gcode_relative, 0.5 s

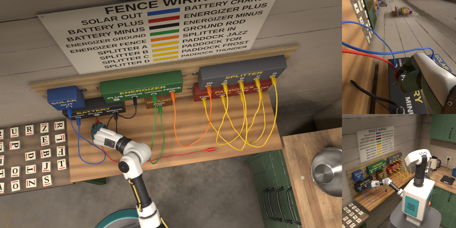R 601 -146 104, 84 15 -53, 11 90 43, 1, tips 16 37 124, 15 61 126, 6 45 63, -10 43 56, -22 42 51. Base. Camera 244 -340 1293, 26 -8 -96, -29 -96 0

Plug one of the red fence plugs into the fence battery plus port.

G91 G1 X0.9 Y0.4 Z-2.0 A-0.2 B-0.2 C-0.1 S0.1
